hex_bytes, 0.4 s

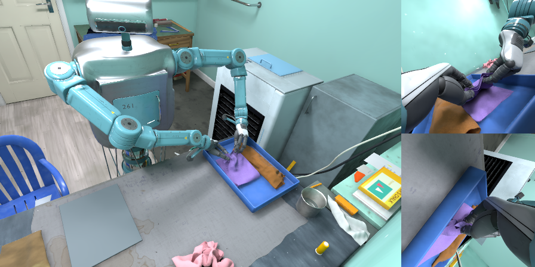R 195 759 754, 84 44 -33, 18 33 92, 0, tips 14 39 125, 22 49 125, 6 51 127. L 245 757 806, -22 77 -60, -23 56 79, 0, tips 16 -45 122, 22 -56 126, 4 -55 124. Base. Camera 814, 6 64 77, 100 -9 0

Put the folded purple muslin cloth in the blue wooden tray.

8478477F97FB7DF790FE980080080080080080080080080080187F82C82A7DA80FFFF800800800800800800800800800800800800
